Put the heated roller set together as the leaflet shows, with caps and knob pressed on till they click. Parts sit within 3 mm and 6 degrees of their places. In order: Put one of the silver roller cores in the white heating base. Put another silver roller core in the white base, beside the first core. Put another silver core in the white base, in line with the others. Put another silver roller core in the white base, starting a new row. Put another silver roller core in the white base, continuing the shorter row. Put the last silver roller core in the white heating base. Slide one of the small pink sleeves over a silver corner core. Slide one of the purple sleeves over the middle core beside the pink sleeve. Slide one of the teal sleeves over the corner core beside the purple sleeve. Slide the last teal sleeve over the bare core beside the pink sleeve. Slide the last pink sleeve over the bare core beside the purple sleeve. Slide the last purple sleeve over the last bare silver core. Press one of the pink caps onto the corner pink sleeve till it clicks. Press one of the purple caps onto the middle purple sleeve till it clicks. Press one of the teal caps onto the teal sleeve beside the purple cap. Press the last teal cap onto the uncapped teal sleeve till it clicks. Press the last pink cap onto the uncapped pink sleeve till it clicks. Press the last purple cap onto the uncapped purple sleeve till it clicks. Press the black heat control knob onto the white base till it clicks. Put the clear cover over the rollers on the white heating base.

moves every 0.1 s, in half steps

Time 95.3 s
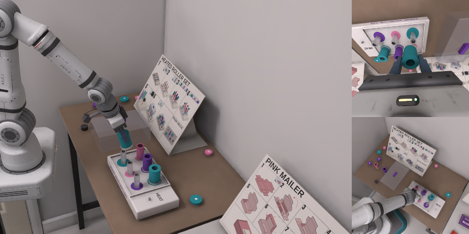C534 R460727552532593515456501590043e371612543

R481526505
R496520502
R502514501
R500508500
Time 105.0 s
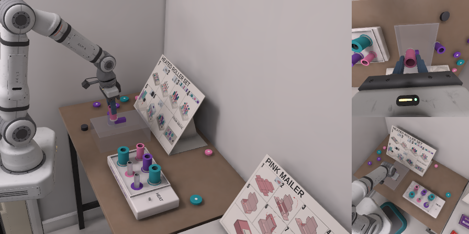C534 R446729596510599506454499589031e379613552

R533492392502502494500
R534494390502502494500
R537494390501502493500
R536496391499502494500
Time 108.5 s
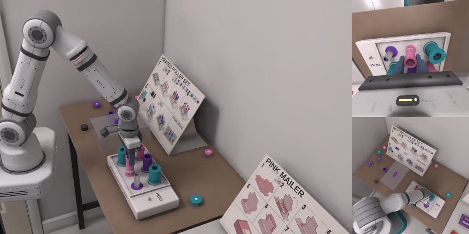C534 R468746538501600500456500590031e403618541

R499534502
R500522500
R500510500
hold
R500502500
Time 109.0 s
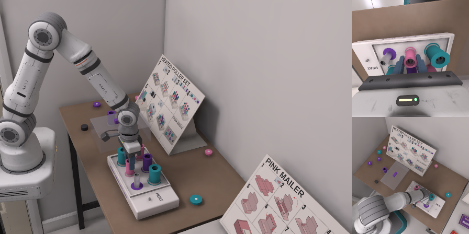C534 R468749538501600500456501590031e407620541

hold
hold
R500502500500500500512
hold
hold
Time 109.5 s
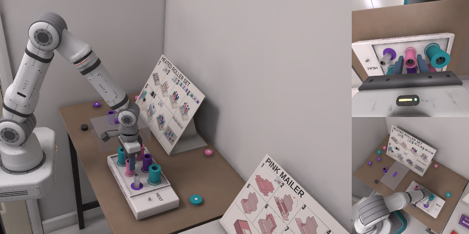C534 R468750538501600500456500590041e407620541

hold
hold
hold
R499462502500498500511
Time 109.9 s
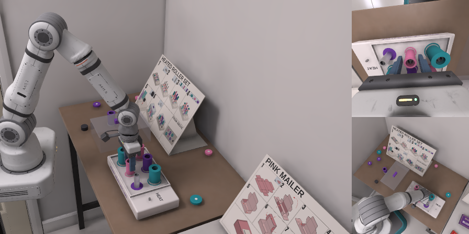C534 R468749538500600500456500590043e407620541

R498426509500496500500
R489418534500490500500
R481432561500480500500
R475452584500472500500
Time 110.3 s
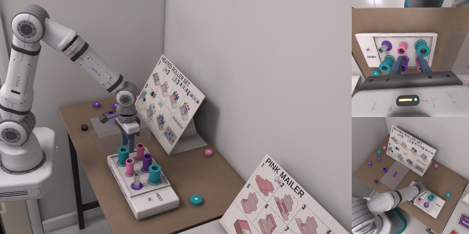C534 R465733547501600500447501585043e394615544

R469470600502468501500
R468484607500466503500
R468492607500466503500
R467498608502464501500
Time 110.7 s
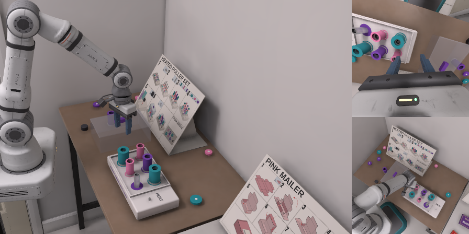C534 R458729570500600499427501568054e387614549

R467504608502464501500
R467508608502466501500
R467510608502466501500
R467512608503464500500
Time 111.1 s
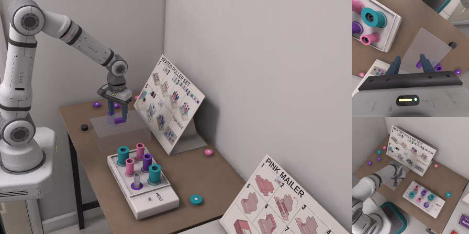C534 R450731593500600499412500547054e387614555

R467516608503464500500
R468522607502466501500
R468526607500466500500
R469534605500466500500
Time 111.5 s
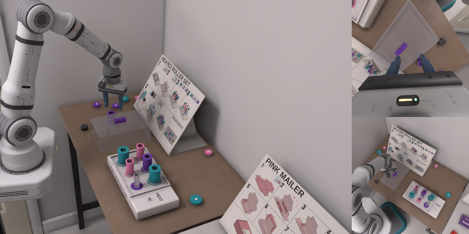C534 R443735616501600499403501522054e391617565

R470542601502468501500
R476558587502472501500
R481568571502476501500
R488558541502486501500
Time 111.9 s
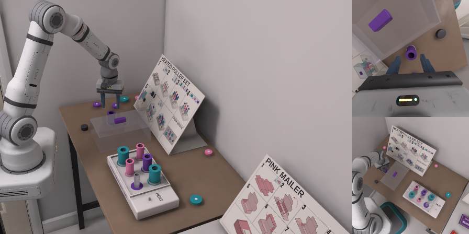C534 R438748634500600499400500503054e396623580

R496540515
R500520503
hold
hold
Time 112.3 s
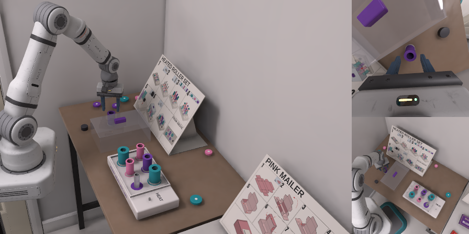C534 R437751634500600500400500502054e398625584

R500500500
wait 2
R501512498
R500526497501498498500
R501534498
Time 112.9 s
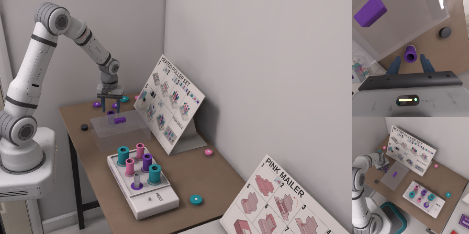C534 R438754634500600500400500502054e399626585

R500534500500500500500
R500526500
R498518499
R498508499
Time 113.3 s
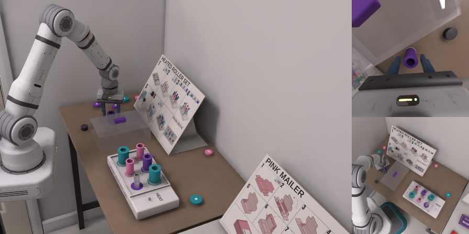C534 R438760634500600500400500502054e402629588

R500502500
hold
R500500500500500500460
R500500500500500500460
R500500500500500500460
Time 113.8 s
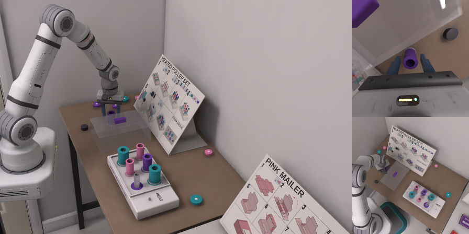C534 R438761634500600500400500502049e402629588

hold
R500498500500500500460
R500498500500500500463
hold
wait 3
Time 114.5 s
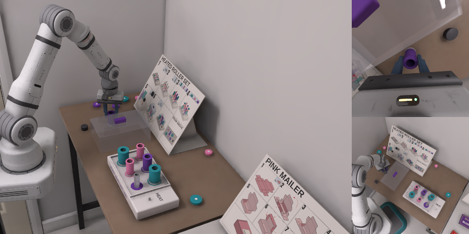C534 R438760634500600500400500502036e402629588

R500464500
R500424500
R501400493500502500500
R502398484500504500500
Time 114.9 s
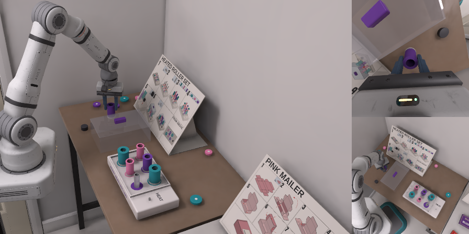C534 R438747634500600501400500502036e396623581

R511406463501510498500
R519420436503516500500
R523444414504522498500
R529468404502526497500
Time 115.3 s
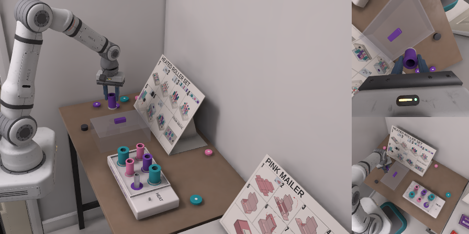C534 R442730621502600503401501514036e388616565

R531486398502528497500
R531496395505530496500
R531500395505530496500
R531500395504530495500
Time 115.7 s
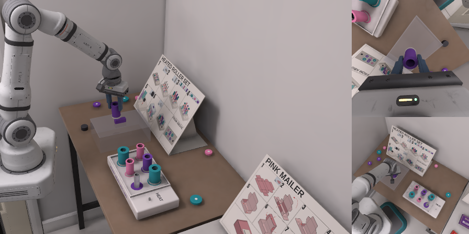C534 R448727599505600507406502535036e383613554

R532502393504528495500
R532502393502528497500
R532502393502530497500
R532502393504530495500
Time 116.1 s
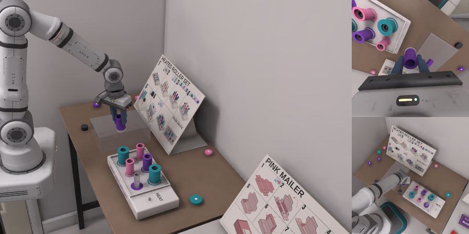C534 R455728576509599509416502555036e380612548

R532502393504530495500
R533502392504528495500
R533502392502528497500
R533502392502530497500
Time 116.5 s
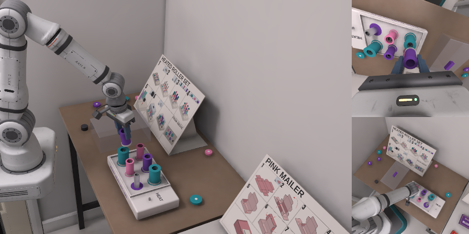C534 R462728553514599510430502572036e381612544

R532504393504530495500
R532504393504528495500
R532508396502528497500
R530512402504526498500
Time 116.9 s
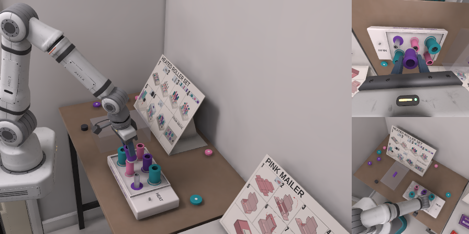C534 R469728530518598511448501585036e387614539

R521514430502518497500
R511516463500510497500
R505514486498504499500
R502512497
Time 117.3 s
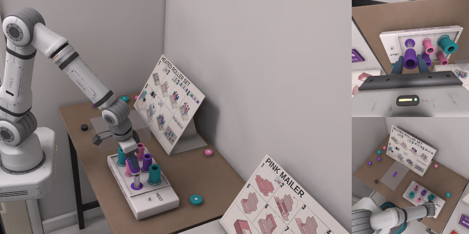C534 R472731520521597510456500590036e392615536

R501508498
R500504500
R500502500
hold
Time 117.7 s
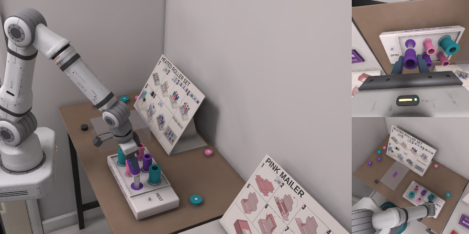C534 R473733520521597510456500590036e393615535

hold
hold
hold
R502508501
R502516501
